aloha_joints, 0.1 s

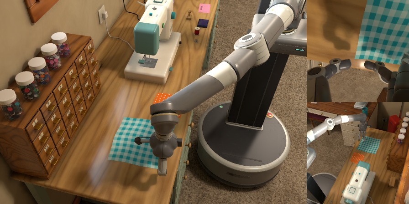R joints 15 88 -59 34 36 89 99, 726 -374 40, 0 0 -100, -98 -18 0, 32, tips 0 -29 158, 30 121 160, 0 26 160, -30 125 157. Torso joints 802. Camera 1350 -233 1022, -68 -19 -71, -26 97 -1
[0.255, 1.537, -1.031, 0.592, 0.632, 1.560, 1.732, 0.21, 0.000, -0.029, 0.158, 0.030, 0.121, 0.160, 0.000, 0.026, 0.160, -0.030, 0.125, 0.157, 0.802]

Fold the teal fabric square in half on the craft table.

[0.270, 1.569, -1.022, 0.560, 0.643, 1.537, 1.752, 0.21, 0.000, -0.029, 0.158, 0.030, 0.126, 0.156, 0.000, 0.026, 0.160, -0.030, 0.125, 0.157, 0.802]
